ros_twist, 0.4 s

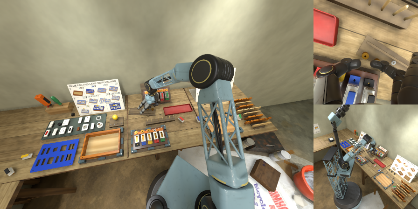R 463 628 60, -1 0 -100, -87 48 1, 22, tips 0 -24 158, 30 124 157, 0 22 160, -30 125 157. Base. Head 35 52. Camera 2 254 863, 50 35 -79, 58 -82 0

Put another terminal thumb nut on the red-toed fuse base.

twist: {linear: {x: 0.000, y: 0.000, z: -0.007}, angular: {x: 0.00, y: 0.00, z: 0.00}}
gripper: {position: 0.022}
thumb: {thumb_x: 0.000, thumb_y: 0.000, thumb_z: 0.000}
index: {index_x: 0.000, index_y: 0.000, index_z: 0.000}
middle: {middle_x: 0.000, middle_y: 0.000, middle_z: 0.000}
ring: {ring_x: 0.000, ring_y: 0.000, ring_z: 0.000}
cmd_vel: {linear: {x: 0.000, y: 0.000}, angular: {z: 0.000}}
head: {pan: 0.00, tilt: 0.00}
